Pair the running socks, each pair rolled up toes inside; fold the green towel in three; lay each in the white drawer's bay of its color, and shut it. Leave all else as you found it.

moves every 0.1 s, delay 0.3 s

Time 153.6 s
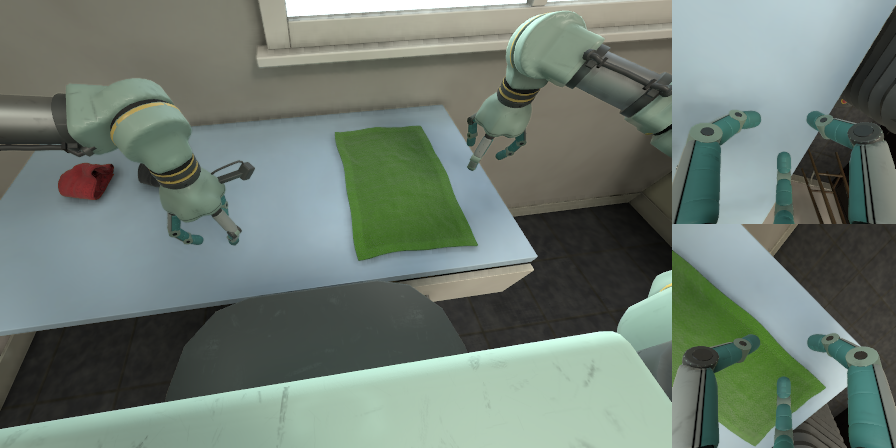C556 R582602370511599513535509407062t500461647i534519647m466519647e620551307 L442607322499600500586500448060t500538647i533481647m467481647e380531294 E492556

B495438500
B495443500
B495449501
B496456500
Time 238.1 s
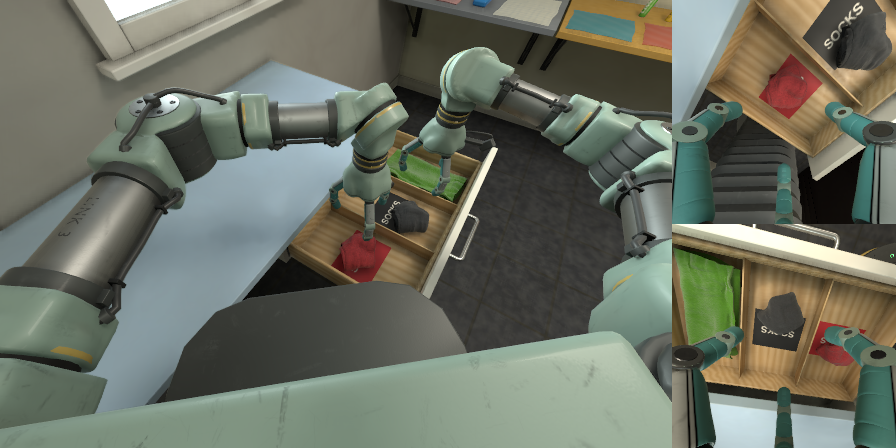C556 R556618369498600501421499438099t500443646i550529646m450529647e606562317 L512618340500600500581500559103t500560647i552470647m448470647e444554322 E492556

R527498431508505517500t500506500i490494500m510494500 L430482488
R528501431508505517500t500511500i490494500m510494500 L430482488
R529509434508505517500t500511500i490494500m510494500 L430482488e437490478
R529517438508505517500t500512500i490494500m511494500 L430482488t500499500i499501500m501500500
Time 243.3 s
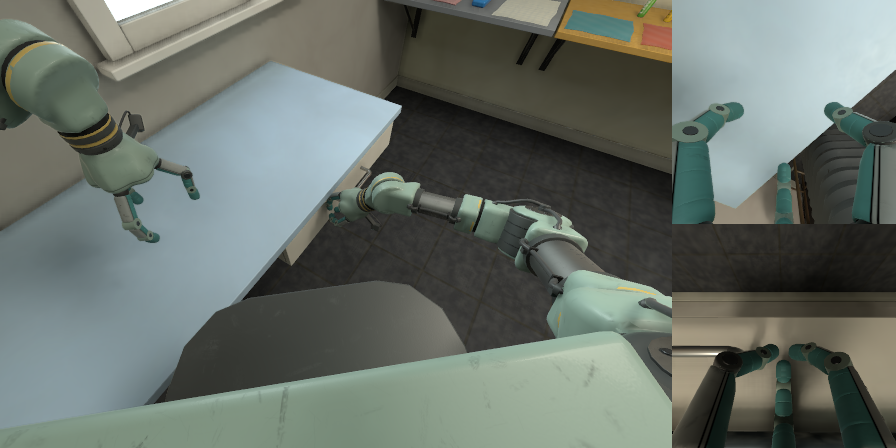C556 R497660373445576536421468448012t500485647i513507646m490505646e586599314 L419595326500600500581500559101t500559647i551471647m450471647e367537279 E492556

R493492502m489507503
R501491497m488507503
R511490490t500496500i503502500m483510503
R526485480t500493500i507504500m479513502
R540479472t500497500i503502500m483511502
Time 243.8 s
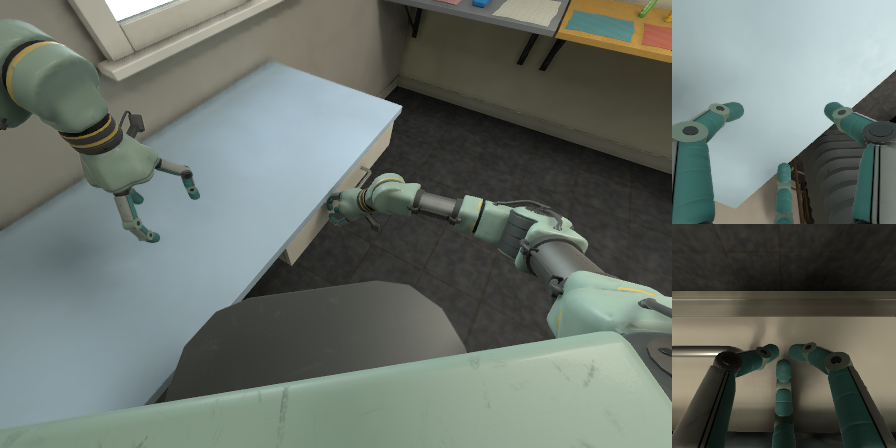C556 R497660373445575536421467448011t500485647i513507646m491505645e586600313 L420595326500600500581500559101t500559647i551471647m450471647e367537279 E492556

R547470468t500491500i509505501m480513500
R549465467t500496500i504502501m495503500
R544457471t500488500i511506500m498501499
R538451475t500495500i505503500m506496499
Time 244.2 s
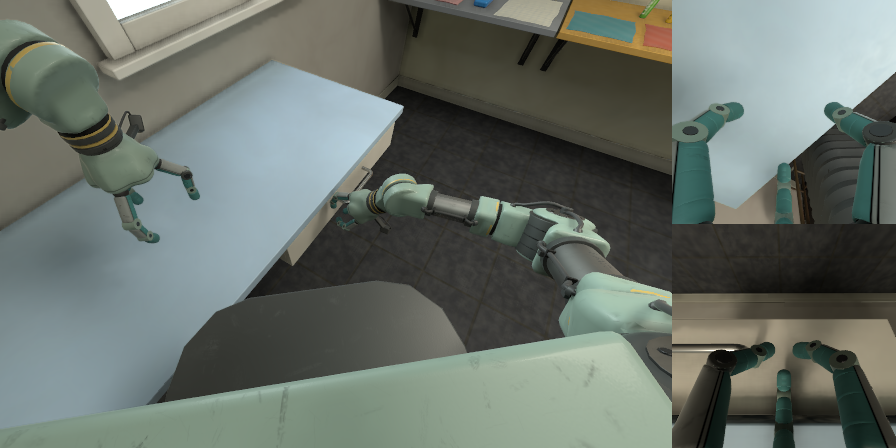C556 R505656368446576536421468448031t500480647i518510646m474515648e594598310 L420595326500600500581500559101t500559647i551471647m450471647e368537279 E492556

R530453480t500488500i511506500m498501500
R523461484t500487500i512507500m493504500
R514474489
hold
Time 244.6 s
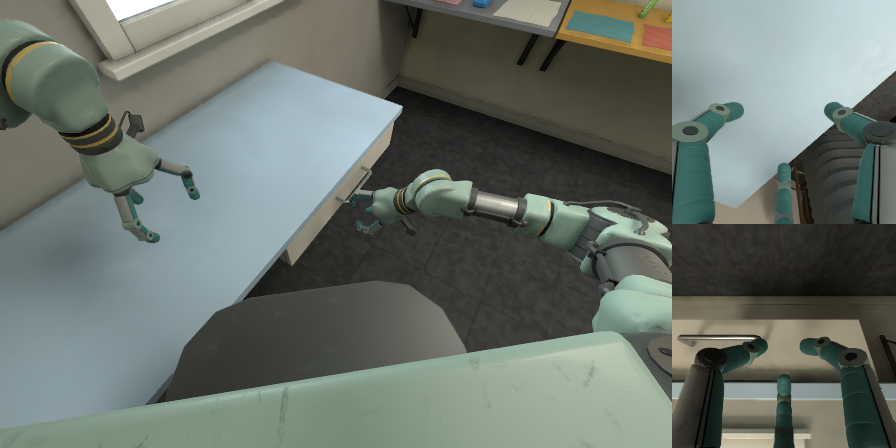C556 R518644360446576536420468448047t500470647i526515647m471517647e609589305 L420595326500600500581500559101t500559647i551471647m450471647e367537279 E492556

hold
hold
hold
hold
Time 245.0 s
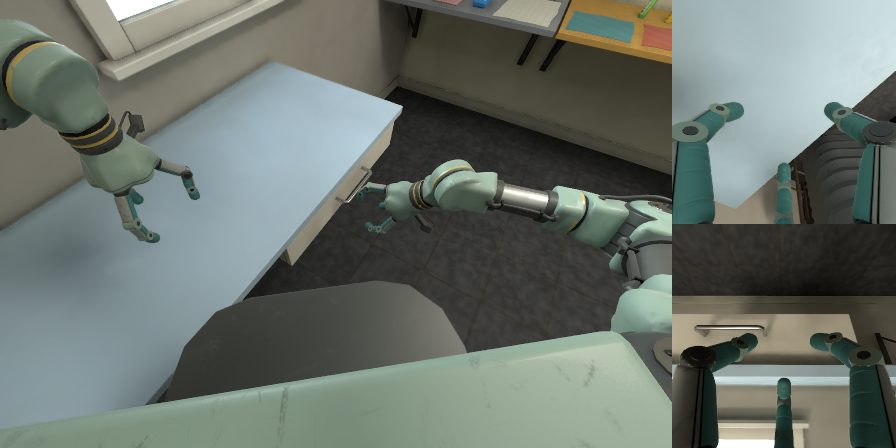C556 R523636357446577535420468448069t500457647i537521647m464521647e615582302 L420595326500600500581500559101t500559647i551471647m450471647e367537279 E492556

hold
R501499499
hold
hold
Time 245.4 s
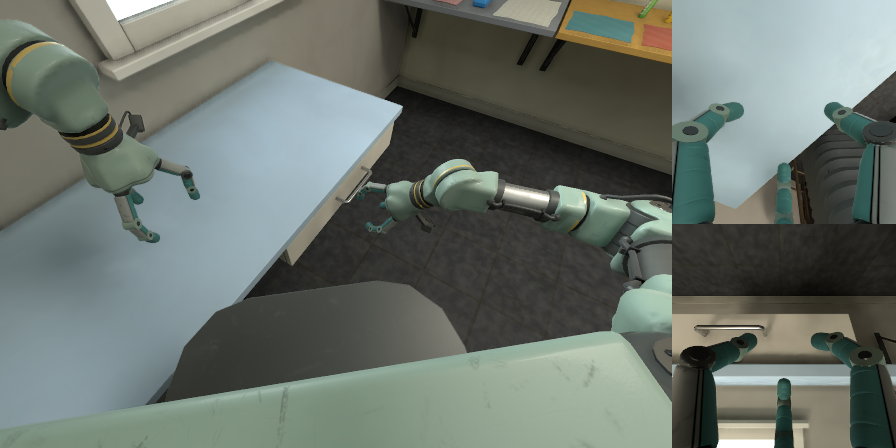C556 R523636356446577535421468448070t500457647i537521647m463522647e616582302 L420595326500600500581500559101t500559647i551471647m450471647e367537279 E492556

hold
hold
hold
hold
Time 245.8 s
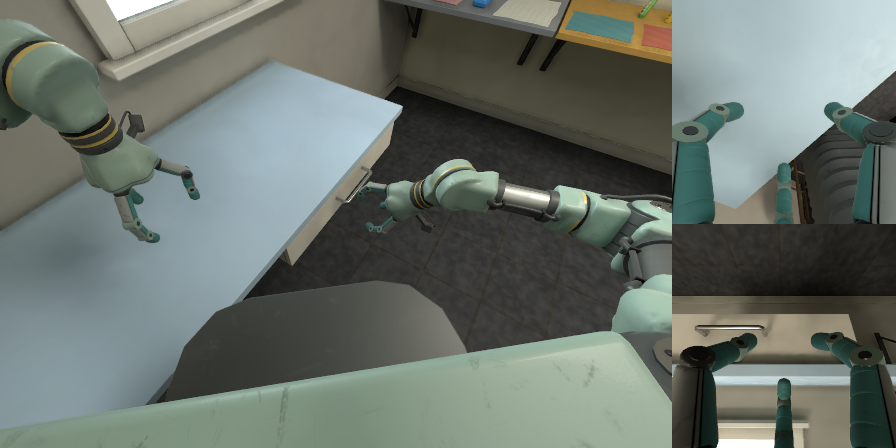C556 R523636356446577535421468448070t500457647i537521647m463522647e616582302 L420595326500600500581500559101t500559647i551471647m450471647e367537279 E492556

done
